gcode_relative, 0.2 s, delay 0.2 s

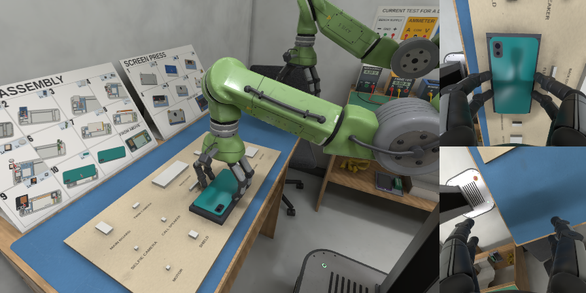R 418 -200 982, 0 2 -100, 93 -37 0, 126, tips 18 -74 147, 18 74 147, -18 74 147, -18 -74 147. L 466 240 863, 0 2 -100, 100 0 0, 68, tips 18 42 143, 18 -42 144, -18 -42 144, -18 42 144. Base. Camera 265 616 1239, 42 -74 -53, -87 -49 0

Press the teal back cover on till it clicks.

T2 G91 G1 X0.4 Y0.0 Z-0.4 A-0.3 B0.0 C0.0 S50.8
T2 M100 (index) 0.0 3.5 -4.2
T2 M100 (middle) 0.0 3.3 -4.9
T2 M100 (ring) 0.0 -3.3 -4.9
